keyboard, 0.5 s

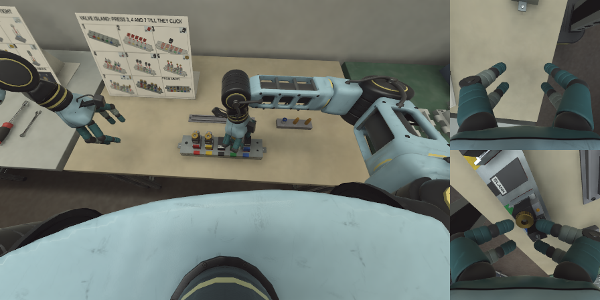R 54 480 242, 13 99 -8, 53 0 85, 27, tips 19 -21 109, 19 22 109, -19 21 109, -19 -21 109. L -350 408 245, 22 98 2, 7 0 -100, 58, tips 19 37 131, 19 -37 131, -19 -36 131, -19 37 131. Base. Camera 574, 0 92 40, 100 0 0

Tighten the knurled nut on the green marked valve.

R> a5 w21 q58 x1
